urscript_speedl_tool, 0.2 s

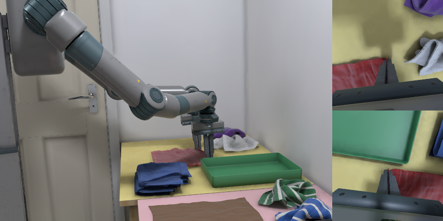R 159 488 1535, 3 100 0, -99 3 -12, 4. L 128 488 1751, 8 100 1, 99 -8 11, 5. Base. Camera 1267, -1 17 99, 100 5 0

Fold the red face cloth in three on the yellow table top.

speedl(in_tool([0.002, 0.040, -0.069, 0.36, -0.02, -0.02]), a=5) # right
rq_move(244) # right
speedl(in_tool([0.000, -0.034, -0.067, -0.14, 0.01, -0.03]), a=5) # left
rq_move(241) # left
set_base([0.000, 0.000, 0.00])
